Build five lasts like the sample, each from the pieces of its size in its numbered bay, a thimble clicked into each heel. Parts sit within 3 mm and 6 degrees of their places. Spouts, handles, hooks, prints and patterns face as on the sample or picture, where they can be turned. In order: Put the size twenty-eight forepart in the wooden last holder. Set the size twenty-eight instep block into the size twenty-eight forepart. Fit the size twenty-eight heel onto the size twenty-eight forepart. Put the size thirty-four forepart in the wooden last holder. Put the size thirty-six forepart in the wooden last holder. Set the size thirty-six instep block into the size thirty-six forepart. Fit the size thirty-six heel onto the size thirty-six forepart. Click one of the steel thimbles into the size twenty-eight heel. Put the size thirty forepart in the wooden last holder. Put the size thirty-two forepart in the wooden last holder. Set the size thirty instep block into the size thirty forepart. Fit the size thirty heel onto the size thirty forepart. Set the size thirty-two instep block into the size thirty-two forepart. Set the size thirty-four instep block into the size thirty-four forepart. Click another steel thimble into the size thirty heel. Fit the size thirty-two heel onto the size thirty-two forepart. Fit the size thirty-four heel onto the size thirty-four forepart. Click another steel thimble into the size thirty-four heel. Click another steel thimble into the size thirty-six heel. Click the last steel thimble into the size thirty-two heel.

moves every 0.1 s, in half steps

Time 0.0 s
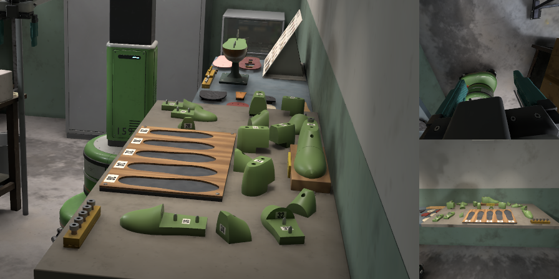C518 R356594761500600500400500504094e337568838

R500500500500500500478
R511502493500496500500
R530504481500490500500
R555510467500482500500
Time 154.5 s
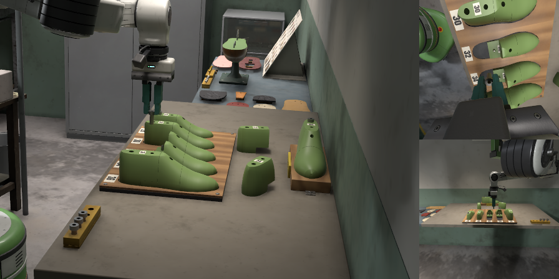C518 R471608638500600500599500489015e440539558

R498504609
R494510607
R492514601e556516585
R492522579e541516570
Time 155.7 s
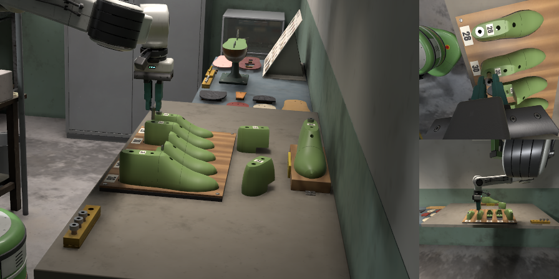C518 R469615668501600505599499489015e456548581

R500512500
R500516498
R500520500
R500526500
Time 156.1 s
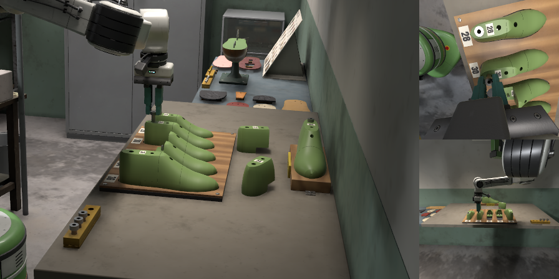C518 R469618668501600506599499489015e455550580

R500528500
R500526502
R498526502
R498528500
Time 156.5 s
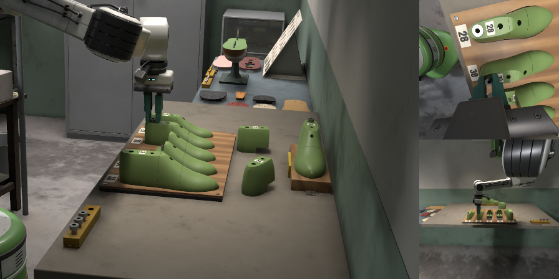C518 R469622668501600506599499489015e454553581

R500530500
R500528500498500500500
Re500508504
hold
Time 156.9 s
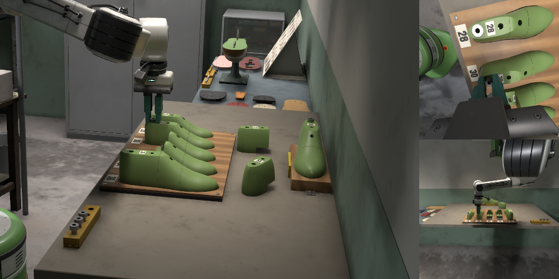C518 R469623668502600506599499490015e455553581

hold
R498508498
R496494498502500500500
R496490498
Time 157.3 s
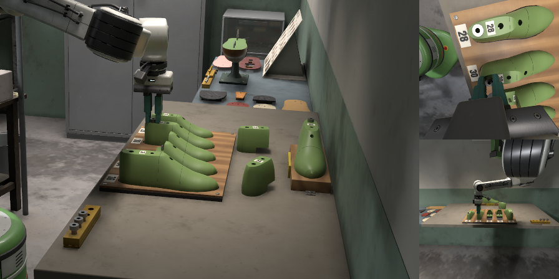C518 R469623668502600506599499490015e454553581

hold
hold
hold
R500504500500500500510
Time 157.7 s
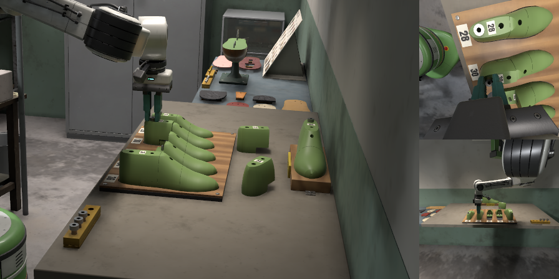C518 R469622668502600506599499490015e454553580

R500510500500500500509
hold
hold
hold
